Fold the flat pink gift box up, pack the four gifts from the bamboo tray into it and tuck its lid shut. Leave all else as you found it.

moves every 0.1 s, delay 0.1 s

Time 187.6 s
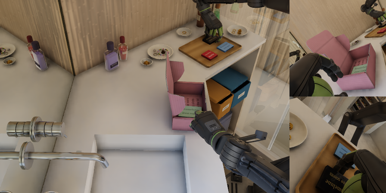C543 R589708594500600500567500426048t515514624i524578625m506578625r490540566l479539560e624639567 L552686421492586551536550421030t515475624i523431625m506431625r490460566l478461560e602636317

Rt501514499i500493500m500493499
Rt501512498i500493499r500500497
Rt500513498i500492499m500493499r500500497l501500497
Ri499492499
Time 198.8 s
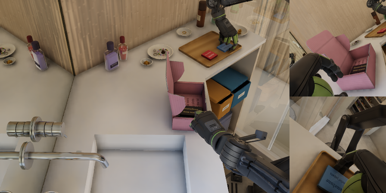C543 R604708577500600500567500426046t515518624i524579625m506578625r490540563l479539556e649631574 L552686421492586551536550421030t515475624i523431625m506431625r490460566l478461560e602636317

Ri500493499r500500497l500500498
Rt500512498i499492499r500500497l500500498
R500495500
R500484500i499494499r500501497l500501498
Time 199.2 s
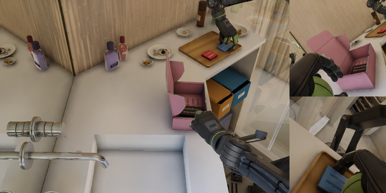C543 R604707577500600500567500426045t515517624i524577625m506577625r491540559l479539554e649630574 L552686421492586551536550421030t515475624i523431625m506431625r490460566l478461560e602636317

R500473498
R500467496
R496469485500503500500t500513498r499501499l500501499
R489477469500507500500
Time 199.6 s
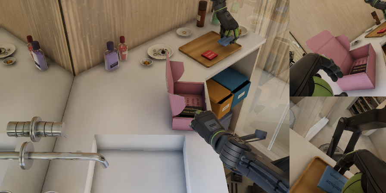C543 R603695574500600500565500424045t515517624i523577625m506577625r490541557l479540552e652626575 L552686421492586551536550421030t515475624i523431625m506431625r490460566l478461560e602636317

R483485457500510500500
R481489453500512500500t501513498m500493498r500501499l500501499
R480491451499512500500
R481492451499512500500
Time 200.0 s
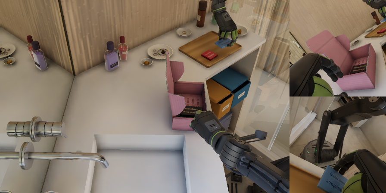C543 R595690554500600500552500415045t515517624i523577625m506577625r490542556l478542551e650627575 L552686421492586551536550421030t515475624i523431625m506431625r490460566l478461560e602636317

R481492451500512500500
R481492451500512501500
R481494451499512501500
R481495451499512500500
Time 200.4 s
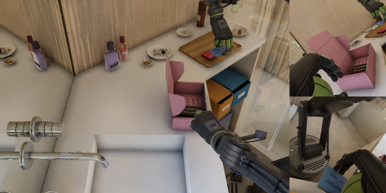C543 R586687533500600501536501407045t515517624i523577625m506577625r490542556l478542551e644630574 L552686421492586551536550421030t515475624i523431625m506431625r490460566l478461560e602636317

R481496450499512500500e476507495
R481497451499512501500
R481498451500512501500
R481499451500512500500
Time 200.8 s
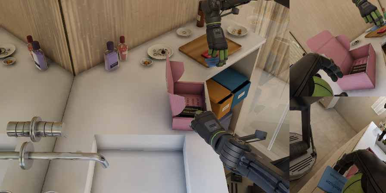C543 R577686511500600500519501402045t515517624i523577625m506577625r490542556l478542551e633634571 L552686421492586551536550421030t515475624i523431625m506431625r490460566l478461560e602636317

R481500451499512500500
R481501452499512500500
R481501452500511501500
R481501453500511501500
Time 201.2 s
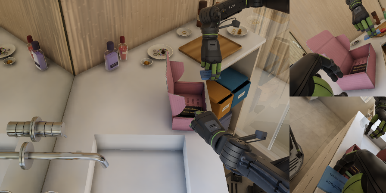C543 R568687490500600500501500400045t515517624i523577625m506577625r490542556l478542551e619640564 L552686421492586551536550421030t515475624i523431625m506431625r490460566l478461560e602636317

R480502455500510500500
R479503460500508500500
R477503465499505501500
R476504470499503501500
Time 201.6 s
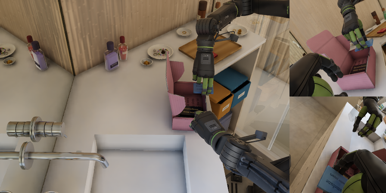C543 R558688471500600500489500401045t515517624i523577625m506577625r490542556l478542551e605644554 L552686421492586551536550421030t515475624i523431625m506431625r490460566l478461560e602635317

R478504475
R480504480
R486502486
R494500494
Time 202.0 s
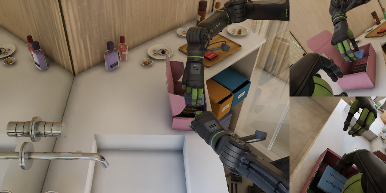C543 R549690462500600500488500401045t515517624i523577625m506577625r490542556l478542551e596646544 L552686421492586551536550421030t515475624i523431625m506431625r490460566l478461560e602635317

hold
hold
hold
hold
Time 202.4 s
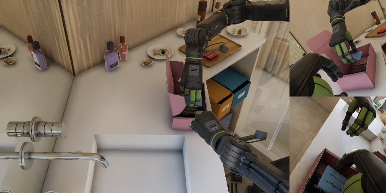C543 R549690462500600500488500401045t515517624i523577625m506577625r490542556l478542551e596646544 L552686421492586551536550421030t515475624i523431625m506431625r490460566l478461560e602635317

R501515501
R501529501e503511497
R502529501e502510497
R501521501t500509499i500496500m500495499r500501500
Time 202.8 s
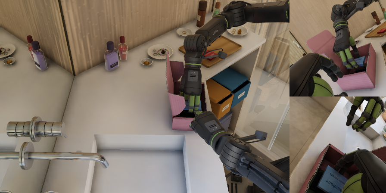C543 R549700462500600500488500401045t515517624i523577625m506577625r490542556l478542551e597649543 L552686421492586551536550421030t515475624i523431625m506431625r490460566l478461560e602636317

R502511501t500503500i500499500m500498500
R502502500t500499500i500501500m500501500r500499500
Rt500497500i500503500m500503500r500499500
Rt500495500i500505500m500505500
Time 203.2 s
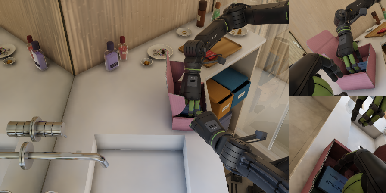C543 R549703461500600500488500401049t515515624i524579625m506579625r490542556l478542551e597650543 L552686421492586551536550421030t515475624i523431625m506431625r490460566l478461560e602636317

Rt500494500i500505500m500506500r500499504l500498504
Rt500496500i500503500m500504500l500499503
Rm500501500r500499507l501498506
Rl500500503
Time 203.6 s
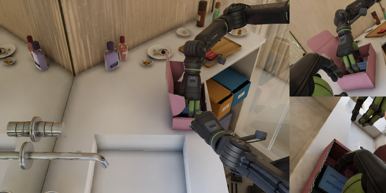C543 R549703461500600500488500401059t515510624i524583625m506584625r490541561l478540555e597650543 L552686421492586551536550421030t515475624i523431625m506431625r490460566l478461560e602636317

Rr500500504l500500503
Rr500500502l500500502
Rr500500502
hold
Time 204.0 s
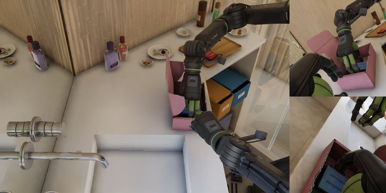C543 R549703461500600500488500401059t515510624i524583625m506583625r490540565l478540558e597650543 L552686421492586551536550421030t515475624i523431625m506431625r490460566l478461560e602636317

R501497501l501500501
R501486501
R502474502l500499501
R507467506l500499501
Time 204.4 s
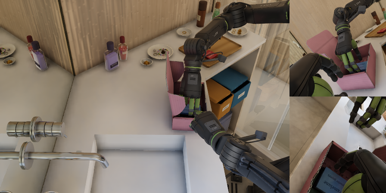C543 R549697462500600500488500401059t515510624i524583625m506583625r490540566l479540559e597648544 L552686421492586551536550421030t515475624i523431625m506431625r490460566l478461560e602636317

R514466513
R524477525500499500500
R531490536500498500500m500501500
R530497544500494499500
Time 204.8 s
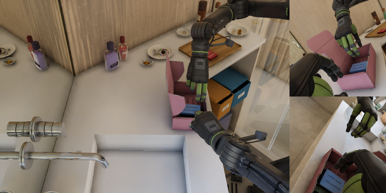C543 R558688472499600500489500401059t515510624i524583625m506583625r490540566l479539560e605643555 L552686421492586551536550421030t515475624i523431625m506431625r490460566l478461560e602636317

R524497548500490499500i500501500
R517497551500487500500
R513497552500486500500t500499500i500502500m500501500
R512498552500485499500i500501500
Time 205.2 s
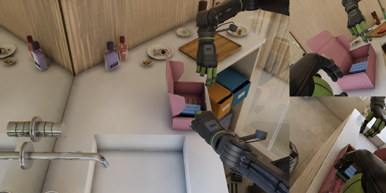C543 R567686494499600500507500400060t515510624i524584625m506584625r490540566l479539560e620639565 L552686421492586551536550421030t515475624i523431625m506431625r490460566l478461560e602636317

R512499551501484499500t500498500i500501500m500502500
R512501552501484500500i500501500m500501500
R512503552500485500500m500501500
R512505552500485500500i500501500m500501500
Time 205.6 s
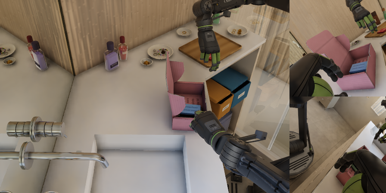C543 R572687516499600500530500405063t515508624i524585625m507585625r490540566l479539560e628636569 L552686421492586551536550421030t515475624i523431625m506431625r490460566l478461560e602636317

R512507551501485500500t500499500i500501500
R512509550501485499500i500501500m500501500
R512510550501485499500t500498500i500502500m500501500
R512511550501485500500i500501500
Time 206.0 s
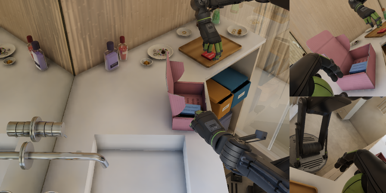C543 R577691539500600499551499414065t515507624i524587625m507587625r490540566l479539560e633635571 L552686421492586551536550421030t515475624i523431625m506431625r490460566l478461560e602636317

R511511548501486500500i500501500m500501500
R510509540501488500500
R507507529501491500500
R504503516501495500500
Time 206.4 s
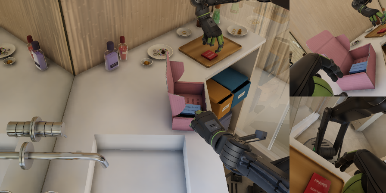C543 R581695557500600499566500425066t515506624i524587625m507587625r490540566l479539560e634635571 L552686421492586551536550421030t515475624i523431625m506431625r490460566l478461560e602636317

hold
hold
hold
hold
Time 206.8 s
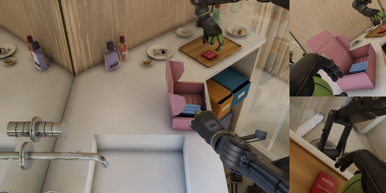C543 R581695558500600500567500426066t515506624i524587625m507587625r490540566l479539560e633635571 L552686421492586551536550421030t515475624i523431625m506431625r490460566l478461560e602636317

hold
R500500498
hold
hold
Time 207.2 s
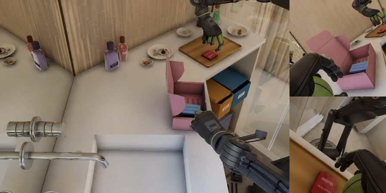C543 R580696558500600500567500426066t515506624i524587625m507587625r490540566l479539560e633635571 L552686421492586551536550421030t515475624i523431625m506431625r490460566l478461560e602636317

hold
R501513499e497501499
R502526498
R501528498
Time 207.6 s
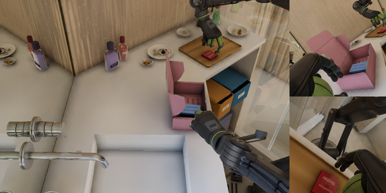C543 R581701557500600500567500425066t515506624i524587625m507587625r490540566l479539560e632636570 L552686421492586551536550421030t515475624i523431625m506431625r490460566l478461560e602636317

R501523500
R501513500
hold
hold
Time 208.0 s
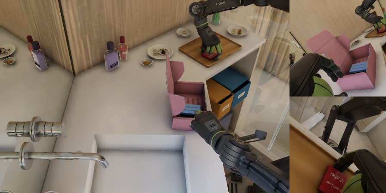C543 R581708557500600500567500426066t515506624i524587625m507587625r490540566l479539560e631638569 L552686421492586551536550421030t515475624i523431625m506431625r490460566l478461560e602636317

Rt500506500i500494500m500494500
Rt500502500i500499500m500499500
Rt501507500i500496500m500496500r500500499l500500499
Rt501512500i499494500m500495500r500500497l501500497
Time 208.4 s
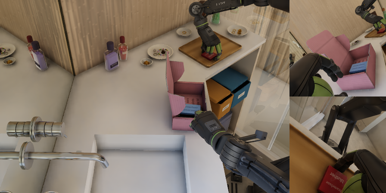C543 R581708557500600500567500426062t515508624i524585625m507585625r490540566l479539560e631638569 L552686421492586551536550421030t515475624i523431625m506431625r490460566l478461560e602636317

Rt501514499i499493500m500493499
Rt501513499i499493500m500493499r500500497l501501497
Rt500512498i500492499m500493499r500500497l501500497
Rm500492499
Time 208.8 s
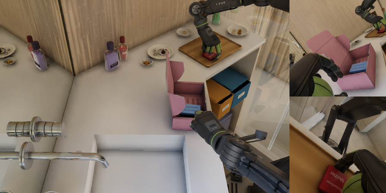C543 R581708557500600500567500426052t515515624i523581625m507581625r490540562l479539556e631638569 L552686421492586551536550421030t515475624i523431625m506431625r490460566l478461560e602636317

Ri500492499r500500497l500500498
R501499500t500512499r500500497l500500498
R501489500
R501478499r500501498l500501498
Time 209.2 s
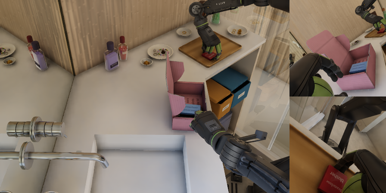C543 R581706557500600500567500425051t515514624i524580625m507580625r491540559l479539553e632638570 L552686421492586551536550421030t515475624i523431625m506431625r490460566l478461560e602636317

R500470497
R499467492500502500500
R496472478500507500500m499494499r499501499l500501499
R492480462500511500500
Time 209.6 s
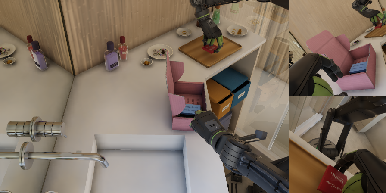C543 R580694553500600500563500422051t515514624i524580625m507580625r490541557l479540552e633634571 L552686421492586551536550421030t515475624i523431625m506431625r490460566l478461560e602636317

R490485453500513500500
R489488450499515500500t501513498r500501499l500501499
R489490449499515500500
R490491449499515500500
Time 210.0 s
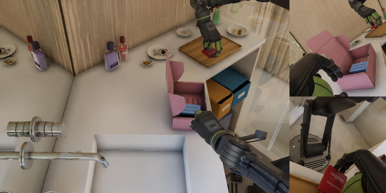C543 R575689531500600500545500411051t515514624i524580625m506580625r490542556l478542551e631635570 L552686421492586551536550421030t515475624i523431625m506431625r490460566l478461560e602636317

R490492449500515500500
R490494449500515500500
R489496448499515501500
R489498449499515501500e482504492
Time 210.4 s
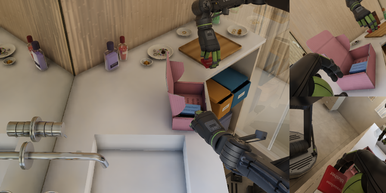C543 R570686509500600500524500403051t515514624i524580625m506580625r490542556l478542551e625637568 L552686421492586551536550421030t515475624i523431625m506431625r490460566l478461560e602636317

R490500449499516500500
R490501449500516500500
R489502450500515500500
R487502452499513501500
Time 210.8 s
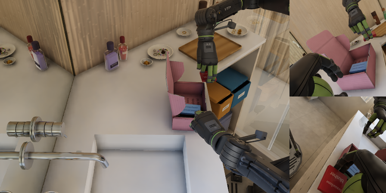C543 R565687486500600501501501400051t515514624i524580625m506580625r490542556l478542551e615640562 L552686421492586551536550421030t515475624i523431625m506431625r490460566l478461560e602636317

R484503456499510501500
R481503462500508500500
R478504469500505500500
R476504474
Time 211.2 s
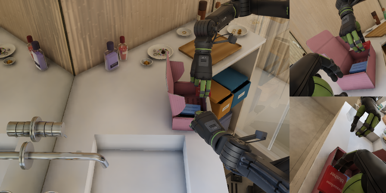C543 R556689469501600500489500401051t515514624i524580625m506580625r490542556l478542551e602644552 L552686421492586551536550421030t515475624i523431625m506431625r490460566l478461560e602636317

R478504479
R482503483
R490501491
R498500498
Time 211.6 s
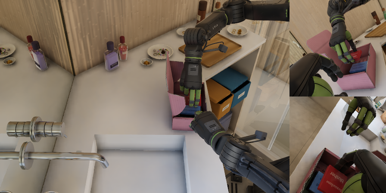C543 R548690461501600500489500401051t515514624i524580625m506580625r490542556l478542551e595645544 L552686421492586551536550421030t515475624i523431625m506431625r490460566l478461560e602636317

R501499501
hold
hold
hold
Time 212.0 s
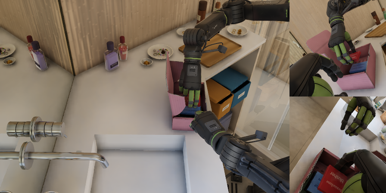C543 R548690461500600500488500401051t515514624i524580625m506580625r490542556l478542551e595645543 L552686421492586551536550421030t515475624i523431625m506431625r490460566l478461560e602636317

R501499502
hold
hold
hold
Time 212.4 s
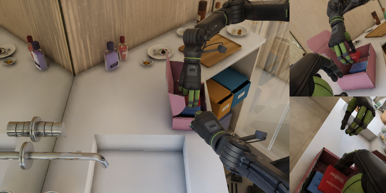C543 R548690461500600500488500401051t515514624i524580625m506580625r490542556l478542551e595645544 L552686421492586551536550421030t515475624i523431625m506431625r490460566l478461560e602636317

R501511501500501500500
R501523501
R501523501t501512499i499494500m500494499r500501500
R500516501t501509499i499496500m500495499
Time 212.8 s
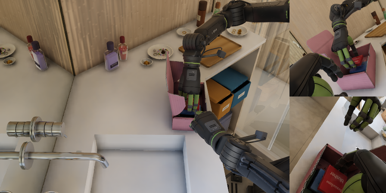C543 R548698462500600500488500401051t515514624i524580625m506580625r490542556l478542551e596648543 L552686421492586551536550421030t515475624i523431625m506431625r490460566l478461560e602636317

R501508501t500503500i500498500m500498500
Rt500499500i500501500m500501500r500499500
Rt500497500i501503500m500503500
Rt500496500i500505500m500505500
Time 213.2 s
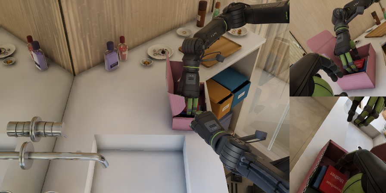C543 R547700462500600500488500401055t515512624i523582625m506582625r490542556l478542551e597649543 L552686421492586551536550421030t515475624i523431625m506431625r490460566l478461560e602636317

Rt500494500i500506500m500506500r500500503l500498503
Ri500504500m500504500r500499504l500499503
Rt500498500r500499507l501498506
Rl501499503
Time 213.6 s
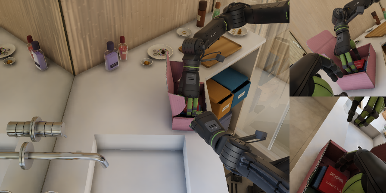C543 R547700462500600500488500401065t515507624i524587625m506587625r490541560l478540554e597649543 L552686421492586551536550421030t515475624i523431625m506431625r490460566l478461560e602636317

Rr500499504l500500502
Rr500500502l500500502
Rr500500502
Rr500500502
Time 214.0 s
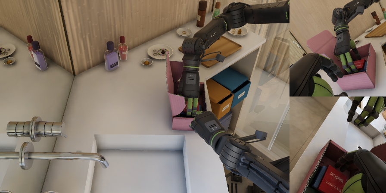C543 R547700462500600500488500401065t515507624i524587625m506587625r490541565l478540557e597649543 L552686421492586551536550421030t515475624i523431625m506431625r490460566l478461560e602636317

R501497500l500500502 L501499502500501500500t500499500
R501483500 L501503510501506503500t500499500i500501500
R501468501499501500500t500501500i500499500 L501506518503511505500i501500500
R502459504495505501500t500506500i500497500m500497500r500500499 L501507522504513506500t500495499i500502499m500502499r500500499l500500499
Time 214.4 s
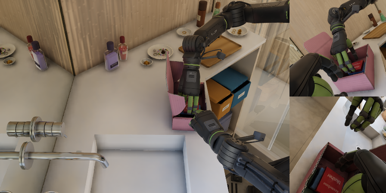C543 R547693462500600500487500401065t515507624i524587625m506587625r490540566l478539559e596647544 L552687425493584553527553420029t515474624i524431625m506431625r490460566l478461560e600641319

R504457507491509501500t500504500i500496500m500496500r499500500 L501508522504513507500t500499500i500499500m500499500r500500499
R506459508488511501500t500510500i500495500m500495500r500500499 L501512522503512507500t500496499i499502500m500502500e487524518
R506464508487512501500t500503500i500496500m500496500r500500501 L501515521502510505500t501493498i499504499m500503499r500500498l501500498
R506467509486512501500t500506500i500497500m500497500r501500500 L501516516501506503500t501488497i499507499m500506498r500500497l501499497
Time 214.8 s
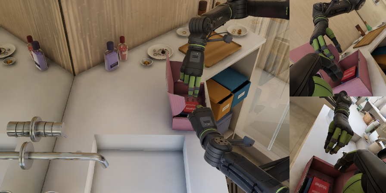C543 R549676464497599484472483406052t515515624i524582625m506582625r490540565l478540559e603643552 L552693434496581558507558419022t515470623i523433625m506433625r490460565l478461559e594652327

R506468509486512502500t501513498i500493499m500493499r500500497l501500498 L501516510t500504501i501498500m500499500r500500501l501500501
R506467508486512502500t500502500i500498500m500499500r499500500l501500500 L501509504i501497501m500498501l500500502
R506469506487511501500t500509499i500494500m500494500r499500499l500500499e519492516 Lm500497502r500500502l500500502
R504481504t499493501i500501501m500500501r500500502l500500501e510483512 Lr500500501l500500501
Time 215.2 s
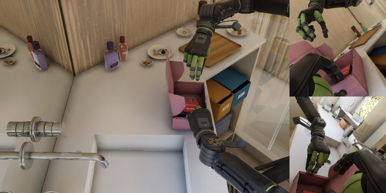C543 R551662467490593465456464418041t516521624i524577625m506578625r490540565l479539559e612641560 L552697437496581559506559419025t515473624i524432625m506433625r490460566l479461559e594656329

R501493501498502500500e502477508 L501499500
Re499474506
Re498472505
Re498474503
